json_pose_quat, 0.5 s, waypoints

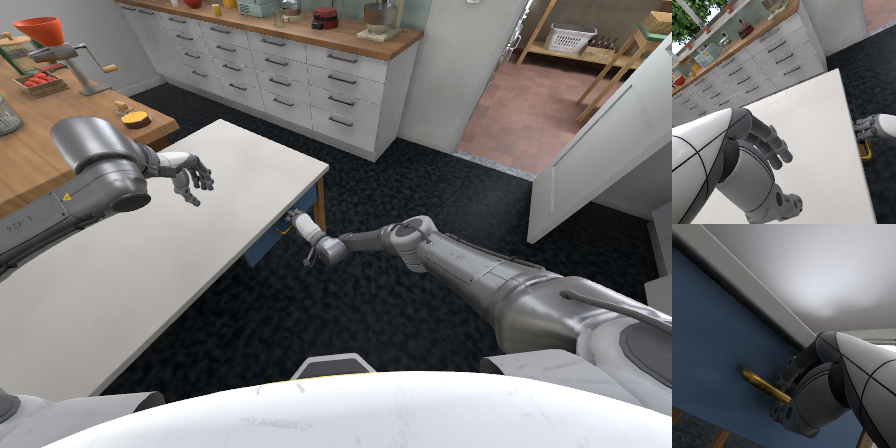R 686 128 704, 63 49 -60, 47 36 80, 3, tips 17 40 133, 25 59 134, 7 60 134, -11 60 131. L 568 305 1002, 0 -1 -100, -98 18 0, 39, tips 14 -23 135, 25 -78 136, 7 -79 135, -11 -79 132. Base. Camera 130 -4 1415, 60 -5 -80, -9 -100 0
{"right": {"position": [0.686, 0.128, 0.704], "rotation": [0.197, 0.393, 0.802, 0.405], "gripper": 0.003, "thumb": [0.017, 0.040, 0.133], "index": [0.025, 0.059, 0.134], "middle": [0.007, 0.060, 0.134], "ring": [-0.011, 0.060, 0.131]}, "left": {"position": [0.568, 0.305, 1.002], "rotation": [0.001, 0.641, -0.768, 0.003], "gripper": 0.039, "thumb": [0.014, -0.023, 0.135], "index": [0.025, -0.078, 0.136], "middle": [0.007, -0.079, 0.135], "ring": [-0.011, -0.079, 0.132]}, "base": [0.000, 0.000, 0.000]}

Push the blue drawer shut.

{"right": {"position": [0.681, 0.125, 0.706], "rotation": [0.196, 0.394, 0.803, 0.402], "gripper": 0.022, "thumb": [0.016, 0.031, 0.134], "index": [0.025, 0.071, 0.135], "middle": [0.007, 0.069, 0.135], "ring": [-0.011, 0.069, 0.131]}, "left": {"rotation": [0.001, 0.639, -0.769, 0.002], "index": [0.025, -0.078, 0.135]}}
